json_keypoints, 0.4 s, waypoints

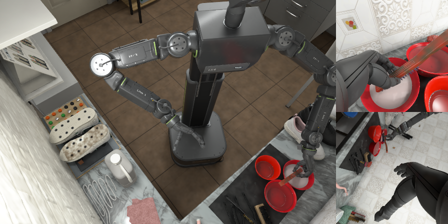R 420 -201 326, 91 0 -42, 0 100 0, 81, tips 13 -19 99, 18 97 99, 4 98 100, -10 98 98, -23 94 81. L 522 351 91, 23 -48 -85, -90 -43 0, 14, tips 14 -26 105, 19 -52 106, 5 -53 105, -9 -36 47, -18 -35 43. Base. Camera 763 -329 1271, -49 6 -87, 11 99 0
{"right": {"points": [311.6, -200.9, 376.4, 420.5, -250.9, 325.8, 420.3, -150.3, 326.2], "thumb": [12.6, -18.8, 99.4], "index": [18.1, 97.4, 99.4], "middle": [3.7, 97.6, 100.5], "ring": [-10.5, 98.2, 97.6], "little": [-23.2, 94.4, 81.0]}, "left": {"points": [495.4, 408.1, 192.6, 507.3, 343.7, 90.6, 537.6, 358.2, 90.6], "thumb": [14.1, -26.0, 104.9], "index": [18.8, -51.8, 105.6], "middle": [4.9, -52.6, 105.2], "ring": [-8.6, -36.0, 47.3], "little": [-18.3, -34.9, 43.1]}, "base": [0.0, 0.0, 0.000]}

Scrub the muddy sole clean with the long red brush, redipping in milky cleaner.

{"right": {"points": [311.5, -201.5, 376.7, 420.5, -251.4, 326.0, 420.3, -150.8, 326.5], "thumb": [12.6, -19.6, 99.1], "ring": [-10.4, 98.4, 97.6], "little": [-23.6, 95.0, 80.9]}, "left": {"points": [506.0, 413.0, 192.5, 524.0, 351.5, 90.6, 542.1, 360.1, 90.6], "thumb": [15.1, -50.0, 95.8], "index": [17.8, -39.6, 100.6], "middle": [4.2, -42.5, 100.6], "ring": [-8.0, -34.5, 47.7], "little": [-17.7, -34.0, 44.0]}, "base": [-0.2, 0.4, 0.001]}
